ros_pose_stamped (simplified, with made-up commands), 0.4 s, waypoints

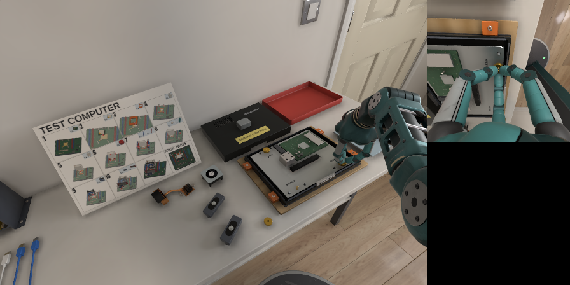R 409 35 55, 0 0 -100, -94 -33 1, 5, tips 0 -11 152, 10 5 152, -9 5 153. Base. Camera -114 183 559, 65 36 -67, 37 -92 -13
pose: {position: {x: 0.4090, y: 0.0345, z: 0.0552}, orientation: {x: 0.816, y: -0.577, z: -0.002, w: 0.002}}
gripper: {position: 0.0053}
thumb: {thumb_x: 0.0000, thumb_y: -0.0111, thumb_z: 0.1521}
index: {index_x: 0.0095, index_y: 0.0055, index_z: 0.1524}
middle: {middle_x: -0.0094, middle_y: 0.0054, middle_z: 0.1526}
base: {forward: 0.0000, left: 0.0000, turn_left: 0.000}

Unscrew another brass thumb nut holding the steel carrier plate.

pose: {position: {x: 0.4086, y: 0.0351, z: 0.0438}, orientation: {x: 0.864, y: -0.503, z: -0.002, w: 0.004}}
gripper: {position: 0.0060}
thumb: {thumb_x: 0.0000, thumb_y: -0.0110, thumb_z: 0.1525}
index: {index_x: 0.0100, index_y: 0.0053, index_z: 0.1531}
middle: {middle_x: -0.0100, middle_y: 0.0059, middle_z: 0.1527}
